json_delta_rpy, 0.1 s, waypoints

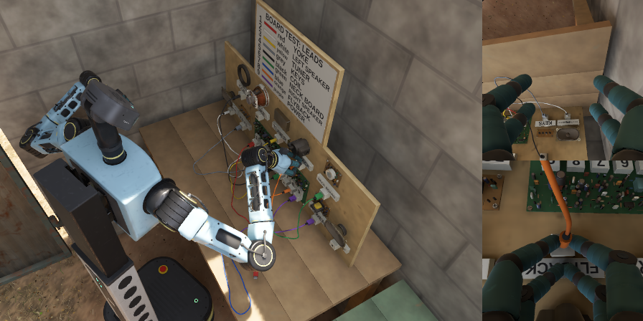R 545 -310 255, 76 -23 -61, 29 96 0, 7, tips 19 -9 131, 19 14 131, -19 7 131, -19 -4 131. L 343 414 199, 41 -23 -88, 50 87 0, 65, tips 18 41 131, 19 -41 131, -19 -41 131, -19 41 131. Base. Camera -274 -786 1318, 49 44 -75, 67 -74 0

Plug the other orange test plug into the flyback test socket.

{"right": {"position": {"x": 0.3, "y": 0.0, "z": -1.7}, "rotation": {"roll": -0.1, "pitch": -0.5, "yaw": -0.5}, "grip": 0.00, "thumb": {"thumb_x": 0.4, "thumb_y": -0.7, "thumb_z": -0.1}, "index": {"index_x": 0.0, "index_y": 0.1, "index_z": -0.1}, "middle": {"middle_x": 0.0, "middle_y": 1.1, "middle_z": -0.1}, "ring": {"ring_x": 0.0, "ring_y": -0.2, "ring_z": -0.1}}, "left": {"position": {"x": 0.7, "y": -0.8, "z": 0.2}, "rotation": {"roll": -0.1, "pitch": -0.1, "yaw": 0.1}, "thumb": {"thumb_x": 0.0, "thumb_y": 0.2, "thumb_z": 0.0}, "index": {"index_x": 0.0, "index_y": -0.3, "index_z": 0.0}, "middle": {"middle_x": 0.0, "middle_y": -0.3, "middle_z": 0.0}, "ring": {"ring_x": 0.0, "ring_y": 0.3, "ring_z": 0.0}}, "base": {"forward": 0.2, "left": 0.0, "turn_left": 0.0}}
